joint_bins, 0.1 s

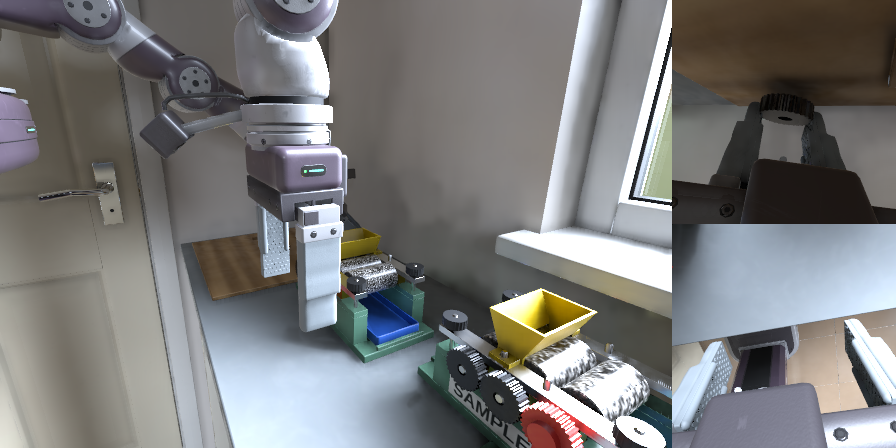R joints 4 37 10 124 3 9 -7, 376 -211 167, 0 1 -100, 0 -100 -1, 94. L joints 8 82 29 24 76 26 76, 698 185 40, 60 -34 -72, 50 87 1, 34. Torso joints 880. Base. Camera 281 -470 304, 45 85 -28, 88 -47 0

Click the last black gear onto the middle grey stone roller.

128 128 128 128 128 128 128 255 123 106 143 141 126 116 124 0 128 128 128 128
